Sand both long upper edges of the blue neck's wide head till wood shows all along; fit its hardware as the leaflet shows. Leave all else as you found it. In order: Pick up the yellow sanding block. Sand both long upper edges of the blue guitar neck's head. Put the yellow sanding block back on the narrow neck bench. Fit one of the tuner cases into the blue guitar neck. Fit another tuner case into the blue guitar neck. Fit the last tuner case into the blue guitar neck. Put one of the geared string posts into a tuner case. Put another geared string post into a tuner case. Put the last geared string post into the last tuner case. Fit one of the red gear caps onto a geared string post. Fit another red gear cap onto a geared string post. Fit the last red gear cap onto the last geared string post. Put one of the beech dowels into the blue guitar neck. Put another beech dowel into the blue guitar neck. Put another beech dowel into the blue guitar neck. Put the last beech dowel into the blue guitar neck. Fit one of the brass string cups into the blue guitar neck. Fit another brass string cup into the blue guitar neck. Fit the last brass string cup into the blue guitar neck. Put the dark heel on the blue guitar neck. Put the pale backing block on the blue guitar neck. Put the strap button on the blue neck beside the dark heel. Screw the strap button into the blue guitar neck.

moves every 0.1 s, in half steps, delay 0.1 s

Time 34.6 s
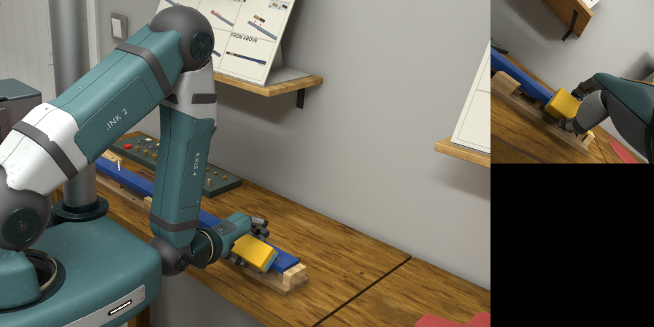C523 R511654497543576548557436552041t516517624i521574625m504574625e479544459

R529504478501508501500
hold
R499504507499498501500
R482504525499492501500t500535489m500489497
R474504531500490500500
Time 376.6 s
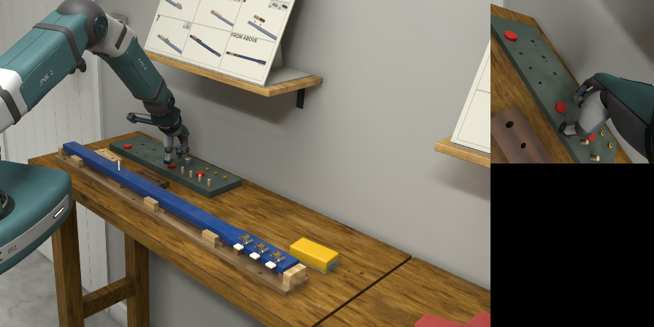C523 R460659616500600500540500592018t517524606i517571608m506544574e424552525

R485518505500498500500
R493524502
R499526501
R500520500
R500510500
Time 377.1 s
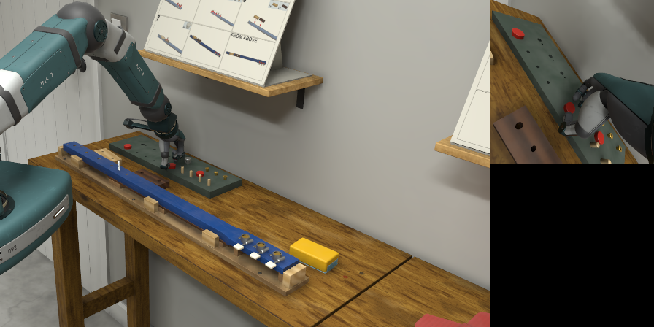C523 R458665617500600500539500592018t517524606i517571608m506544574e424555527

hold
hold
Rt500505500i500495500
hold
Ri500495500
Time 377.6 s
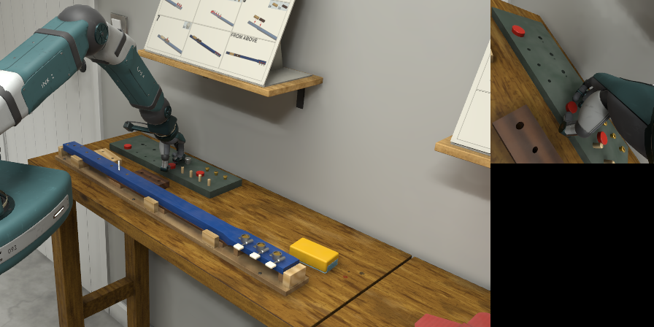C523 R458665617500600500539500592013t517527606i517567608m506543574e424556527

Ri501495500
Ri501495500
Rt500497500i501495500
Rt500499499i500499499
Rt501502499i500499499m500500498
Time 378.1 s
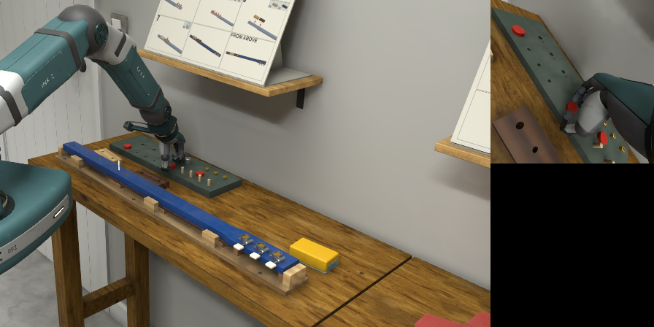C523 R458665617500600500539500592011t517527606i518562608m506543574e424556527

Rt501505498i500499498m500500497
Ri500497499m500500497
Rt500504499i500496499m500500497
Rm500500497
Rm500500497
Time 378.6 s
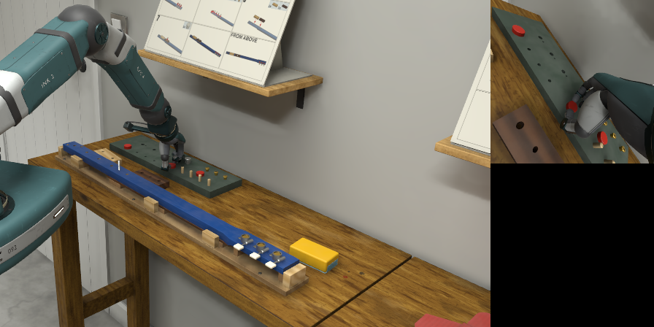C523 R458665617500600500539500592008t518530606i518563608m506544570e424556527

Ri501495498m500500497
hold
R500490500t500502499m500500497
R500470500
R509460481500502500500m500500497
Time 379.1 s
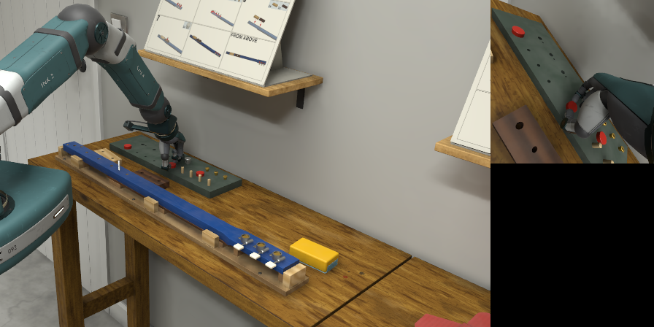C523 R458663617500600500539500592008t518530606i518563608m506544566e424554526

R525468450500506500500
R542484419500512500500
R552490405500516500500m500501499
R556494397500516500500
R556494395500518500500
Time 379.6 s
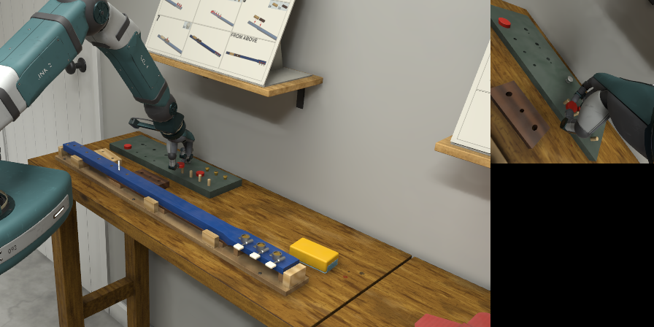C523 R469658596500600501549499587008t518530606i518563608m506544563e428542517

R556494395499518501500
R557492396497518500500
R559492394497520500500
R559492394499520501500
R559486394500522500500
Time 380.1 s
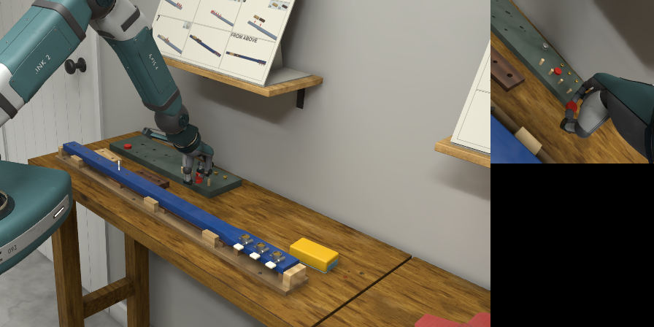C523 R481656572500600500562500578008t518530606i518563608m506545563e434533505

R559476397500520500500
R557472396499522499500
R557478396497522500500
R559488394499524501500
R559494394500524500500
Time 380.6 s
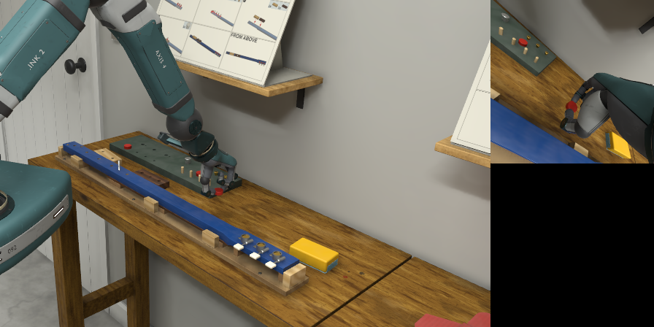C523 R497651544500600501578500563008t518530606i518563608m506545563e438526492

R559498394499524499500
R558500392499524499500
R560500390499526501500
R558498392500526500500
R558498392499524499500
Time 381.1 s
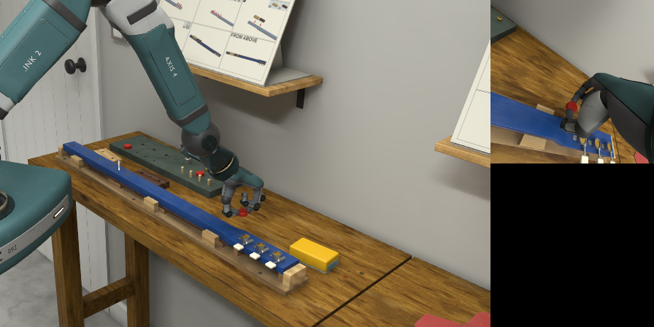C523 R509651520500600501589500546008t518530606i518563608m506545563e443524481

R558500392499524499500
R558500392500524500500
R556500395500524500500
R544502416500518500500
R528508447500512500500
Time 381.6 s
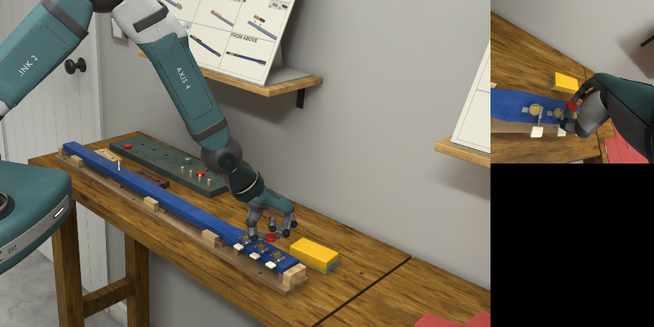C523 R523651496500600501596500527008t518530606i518563608m506545563e449525470

R515508474
hold
R502500494499500499500
hold
hold
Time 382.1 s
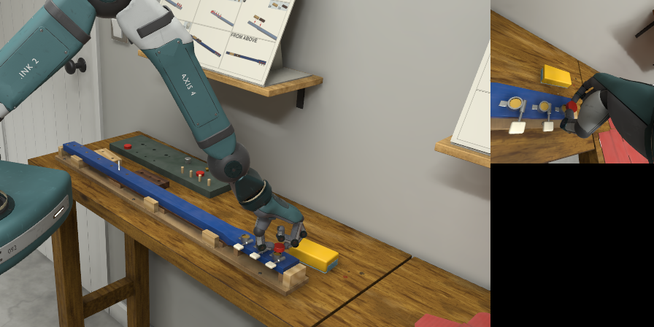C523 R525652493501600500597499525008t518530606i518563608m506545563e450526469

R497506503499498499500
R496510504497496500500
R496514504497496500500
R497514503
R499510501
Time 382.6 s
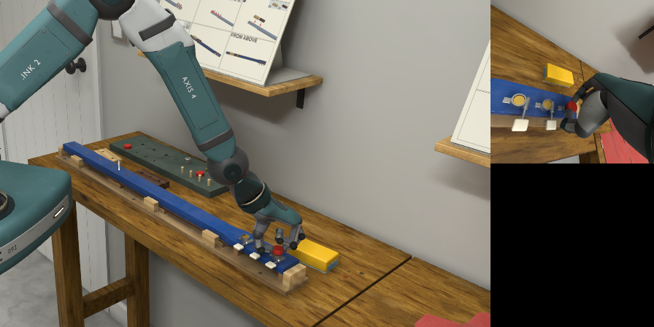C523 R524655493501600499596500527008t518530606i518563608m506545563e451528470

hold
Rt499502499
hold
Ri501496498
Rt500501500i500499500
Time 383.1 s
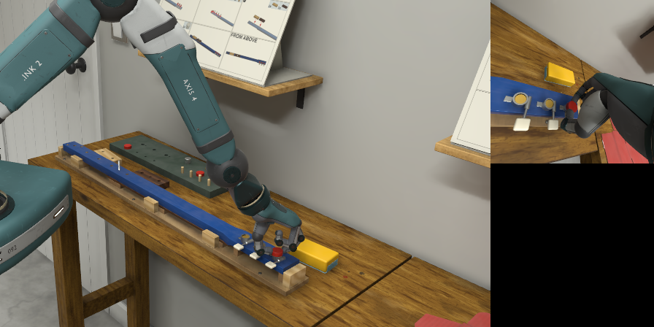C523 R524655493501600499596500527008t517530606i518563608m506545563e452528470

Rt501499500i500501500
Rt500496501i499503500
Rt500494501i500505500
hold
Rt500498499i500503500m500499503
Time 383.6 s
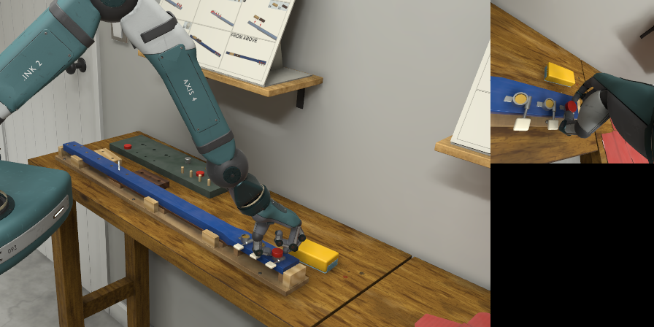C523 R524655493501600499596500527017t518524608i518568608m506545563e452528470

Rm500500506
R500498500m500499507
R500488500m500500506
R501480499t500506500i500494500m500500506
R501482499i500498499m500500504
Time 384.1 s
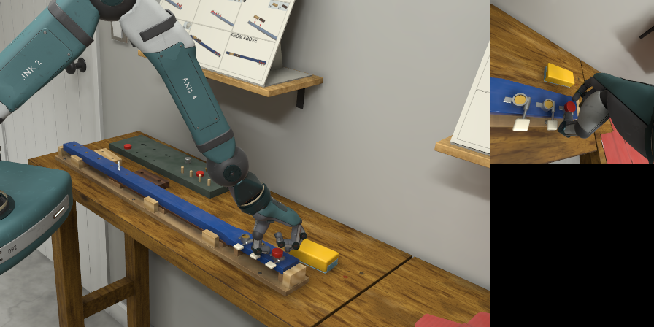C523 R524653493501600499596500527015t518525606i517568608m506544572e450527470

Rt500508498i501493497m500500501
Rt500507500i501495500m500500501
Rt500504500i500496501
Rt500499501i500497502
Rt500499500i500497500
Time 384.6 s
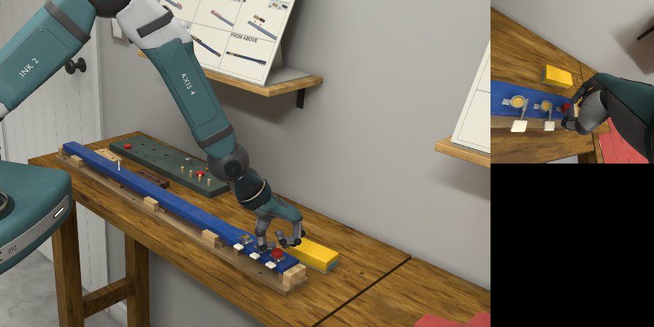C523 R524652493501600499596500527003t518534606i518561608m506543574e450526470

Rt500501500
Rt500503499i501495498m500500499
Rt501509495i502490495m500500497
Rt500502499i500498499m500500499
R500506500t500499502i499503502m500500501
R500512500
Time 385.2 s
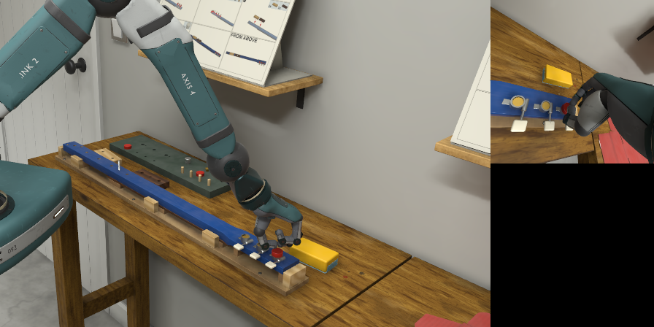C523 R524652493501600499596500527000t518538604i519554605m506543573e450527470

R500516500
R500514500t500499500
R500512500
R500512500i500502501
hold
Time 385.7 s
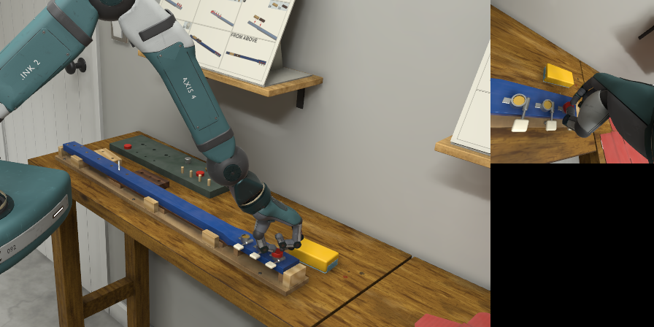C523 R524654493501600499596499527000t518535605i519557606m506543574e451528470

hold
R495492506500498500500i499503502
R488478516500496500500t499493501i498510502
R470478543500488500500t499488501i498515501
R452486570500482500500i499510500
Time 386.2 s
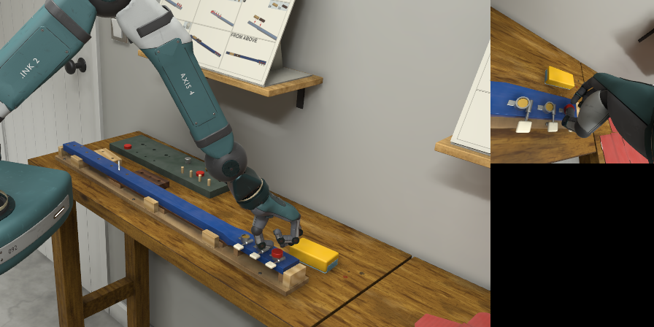C523 R522651497501600499595499531010t517530606i517566608m506543574e448525471

R442496587500478500500
R438498595500478500500t500498500i500500499
R434498596501476501500
R434496596501476501500
R434496599501476501500
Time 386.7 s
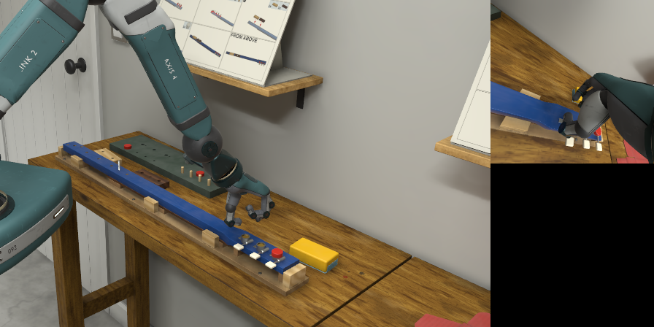C523 R506650519501600499587499549018t517524607i517571607m506543574e441523480

R434498599501474501500
R434498599500474500500
R432496598500476500500
R432496598501476501500
R432498598501476501500
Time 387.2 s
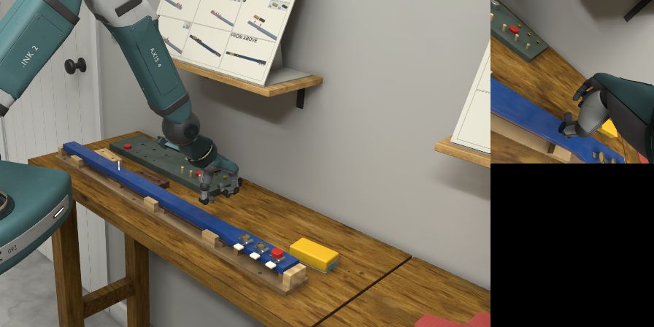C523 R490649543501600499574499567018t517524607i517571607m506543574e435523490

R432498598501476501500
R431496599501476501500
R432496598501478501500
R432496598501478501500
R434498596500478500500
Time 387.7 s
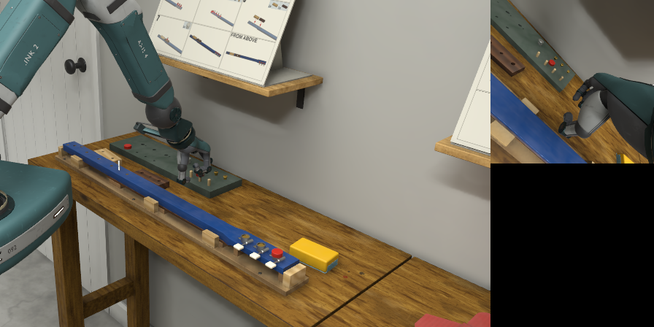C523 R474649568501600500559500581018t517524607i517571607m506543574e428525500

R431498596500478500500
R431496596501480501500
R432496595501482501500
R434496596501482501500
R432498595500482500500
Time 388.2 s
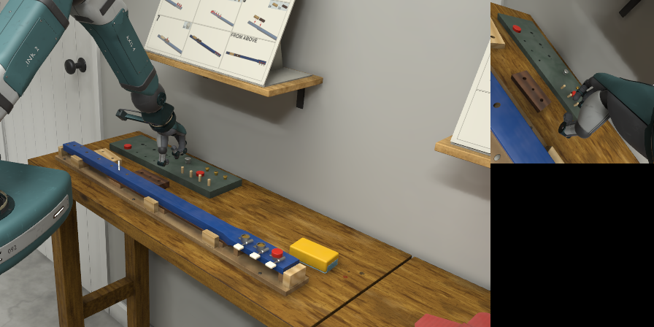C523 R458648592500600500544500590018t517524607i517571607m506543574e422531510

R432498595500482500500
R434496593501484501500
R434496593503484500500
R434498593503484500500
R432498595501486501500
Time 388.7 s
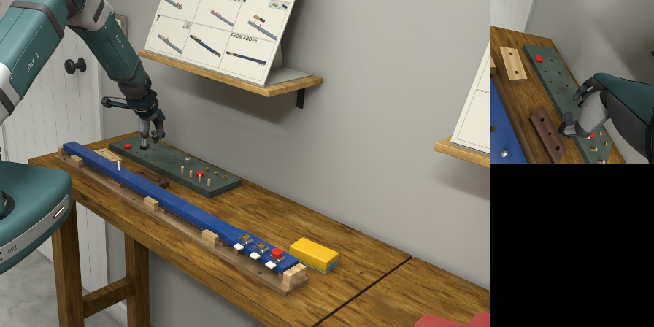C523 R442647615500600500530500595018t517524607i517571607m506543574e415540521

R434496593501486501500
R436496590500486500500
R441498582503488500500
R454498564503492500500
R469498542501494501500
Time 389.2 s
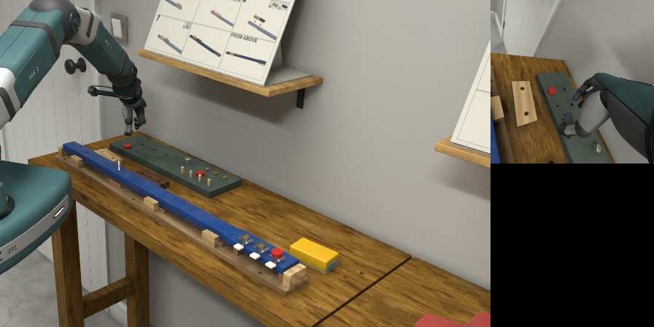C523 R426647638500600499519500598018t517524607i517571607m506543574e409554531

R483498519
hold
hold
R500498500
R503500500
R503500500500500500500 B496500501
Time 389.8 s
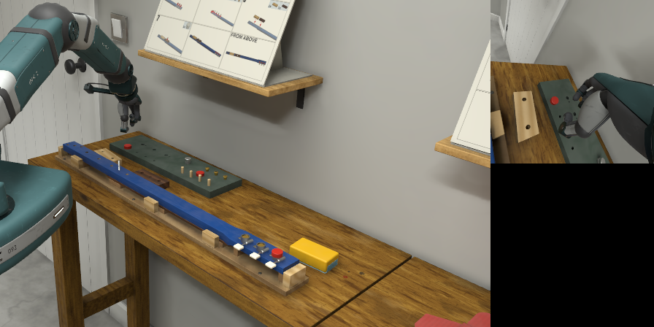C523 R425647640500600500518500598018t517524607i517571607m506543574e409556532

B491500501
B491500500
hold
hold
hold
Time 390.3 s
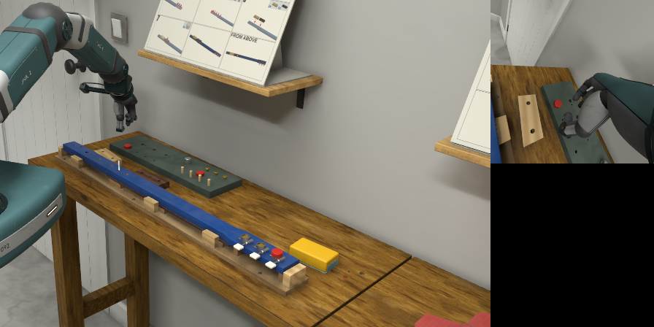C523 R423647640500600500518500598018t517524607i517571607m506543574e406556533

hold
hold
R506514508
R510528519
R513546530500502500500
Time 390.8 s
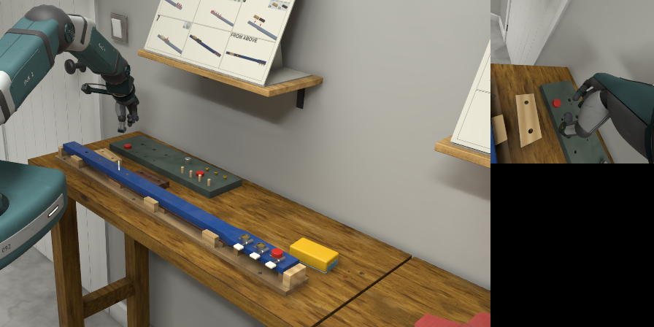C523 R424650643500600500518500598018t517524607i517571607m506543574e407560534

R514554536
R507548528
R497532519
R492514509
R496506502
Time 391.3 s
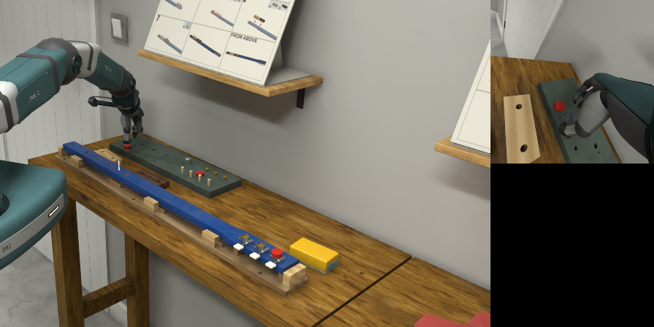C523 R424659648500600500519500598018t517524607i517571607m506543574e407575538

hold
hold
R490504502500498500500
R483510504500496500500
R483518504
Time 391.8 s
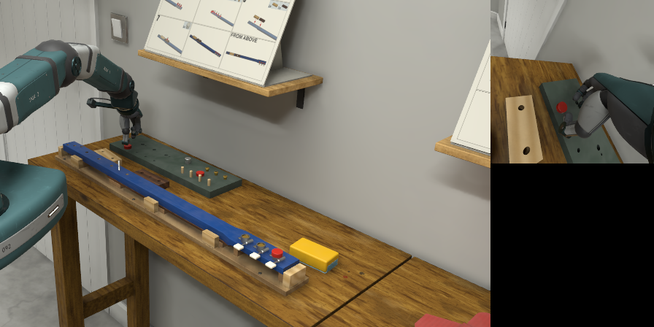C523 R422661649500600500517500598018t517524607i517571607m506543574e407576538

R493522502
R497524500
R500520500
R499512499
hold
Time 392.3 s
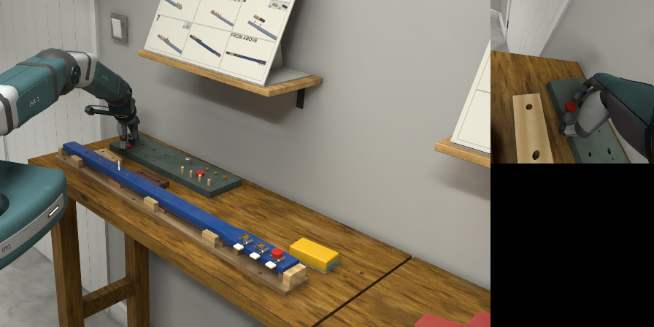C523 R422665649500600500517500598018t517524607i517571607m506543574e406580539

hold
R500500500t500505500i500495501
hold
Ri501495500
Ri501495500
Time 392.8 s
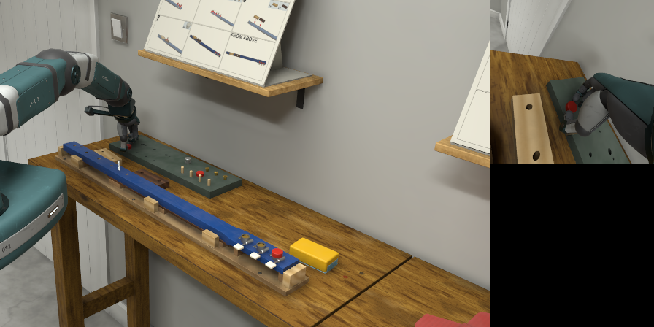C523 R421665649500600500517500598011t517528607i517566608m506543574e406580539

Ri501495500
Rt500502500i500495500
Rt500499499i500499499
Rt500502498i500498498m500500497
hold
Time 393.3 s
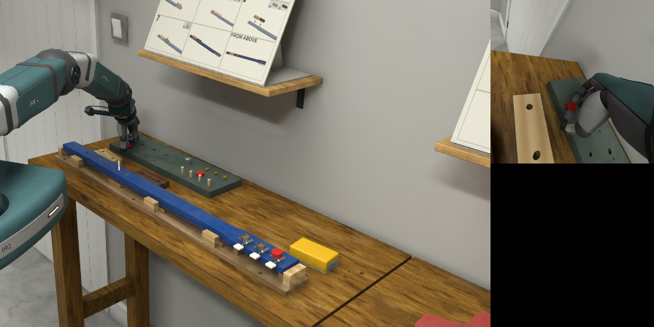C523 R421666649500600500517500598009t517528606i518563607m506543573e406580539

Rt501505499i501496499m500500497
Rm500500497
Rm500500497
Ri500495499m500500497
R500496500i500495498m500500497
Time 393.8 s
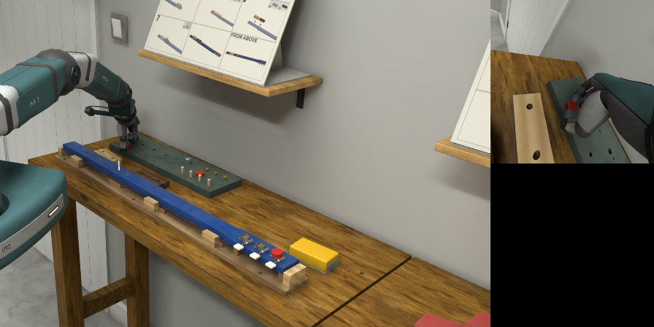C523 R421665649500600500517500598008t518530607i518563608m506544568e406580539

R500480500
R504462496t500503498m500500497
R521462468500504500500
R540476437500508500500
R554488414500510500500m500501498
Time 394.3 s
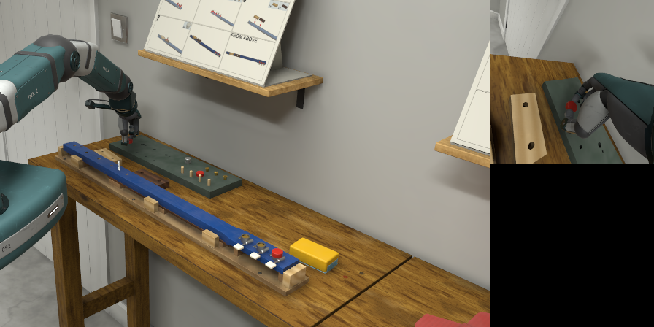C523 R427659641500600500521500598008t518530606i518563608m507544565e408567536

R559494406500512500500
R563496401500514500500
R563494401499514501500
R565494400497514500500
R566494401497514500500
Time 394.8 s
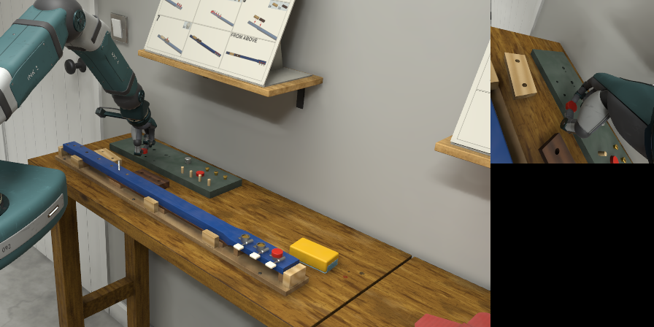C523 R441658618500600501531499595008t518530606i518563608m507545563e415547526

R566494401499516499500
R566494401500518500500
R566494398499518501500
R566490401497518500500
R565480403497518500500
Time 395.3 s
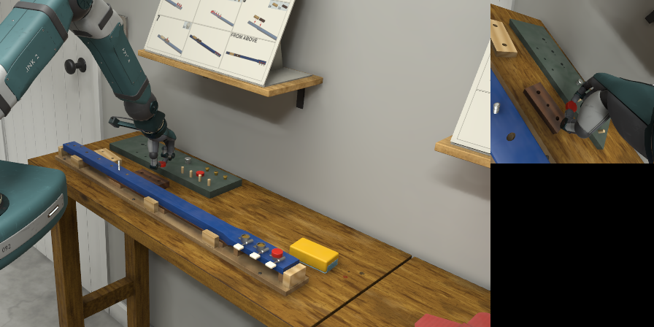C523 R458655591500600501547499588008t518530606i518563608m507545563e421536515

R564470404499518499500
R565474402499520499500
R566484401500522500500
R566494401499522501500
R567498400497522500500
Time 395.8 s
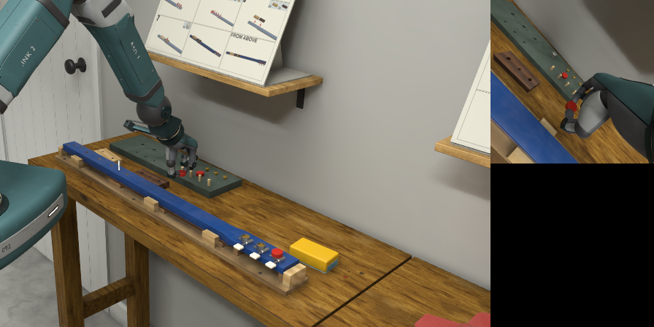C523 R472651569500600501561499580008t518530606i518563608m507545563e427527502

R569500398497522500500
R569500398500524500500
R567500400500524500500
R567500397500524500500
R567498397499526499500
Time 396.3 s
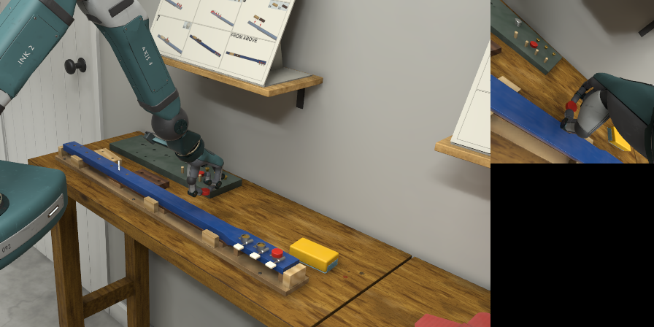C523 R488651544500600500576500565008t518530606i518563608m507545563e433524491

R567498397500526500500
R567500397500526500500
R567500397499526499500
R566500395499526499500
R566500395499526499500
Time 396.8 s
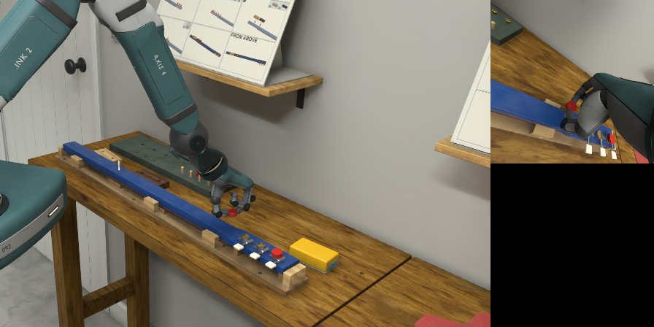C523 R506651517500600501590500544008t518530606i518563608m507545563e439523481

R565500400499524499500
R560500408497522500500
R541504435499516501500
R525508463
R510506485499502499500t499502499i501494497
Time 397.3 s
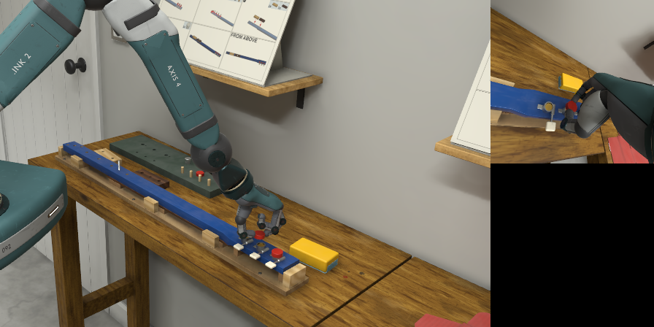C523 R516652501499600500595500531008t518530606i518563608m507545563e445525473

hold
R501500496
hold
hold
hold
R497506503501502499500
